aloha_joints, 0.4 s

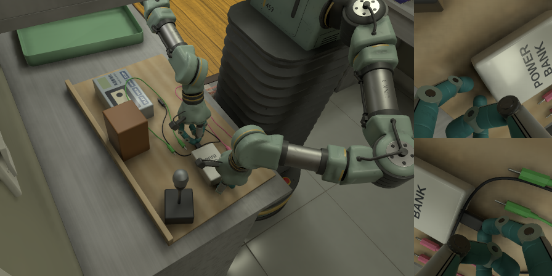R joints 84 4 -107 92 -117 67 -9, 440 117 811, 2 27 -96, -13 -95 -27, 13, tips 0 28 102, 7 4 143, -6 5 143. L joints 64 59 -79 107 -122 87 -70, 443 272 813, -1 -24 -97, -1 -97 24, 29, tips 0 -29 103, 15 -13 148, -14 -13 148. Torso joints 352. Base. Camera 786 586 1578, -39 -48 -79, -84 53 10
[1.118, 1.024, -1.382, 1.871, -2.123, 1.511, -1.219, 0.21, 0.000, -0.029, 0.103, 0.015, -0.013, 0.148, -0.014, -0.013, 0.148, 1.461, 0.066, -1.872, 1.610, -2.048, 1.168, -0.163, 0.09, 0.000, 0.028, 0.102, 0.007, 0.004, 0.143, -0.006, 0.005, 0.143, 0.352, 0.000, 0.000, 0.000]

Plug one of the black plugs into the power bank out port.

[1.115, 1.029, -1.382, 1.872, -2.121, 1.509, -1.222, 0.17, 0.000, -0.029, 0.103, 0.013, -0.008, 0.148, -0.013, -0.008, 0.147, 1.459, 0.063, -1.873, 1.607, -2.048, 1.166, -0.163, 0.08, 0.000, 0.028, 0.102, -0.006, 0.001, 0.135, 0.006, 0.002, 0.136, 0.352, 0.000, 0.000, 0.000]
